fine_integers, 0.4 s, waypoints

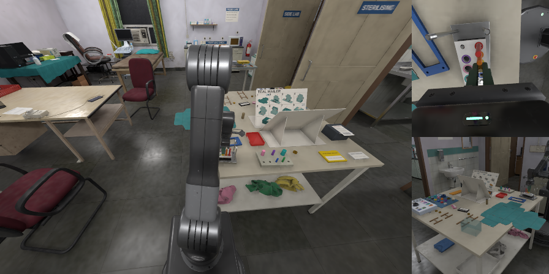R 477 -149 85, 0 0 -100, -99 12 0, 9. Base. Head -4 40. Camera -84 -6 674, 76 -5 -64, -7 -100 0
47651,-14894,8514,-20800,23532,48,854,0,0,0,-698,6997

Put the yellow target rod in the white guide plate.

47637,-14934,8762,-20796,23536,45,2154,-3,-5,2,-677,6994
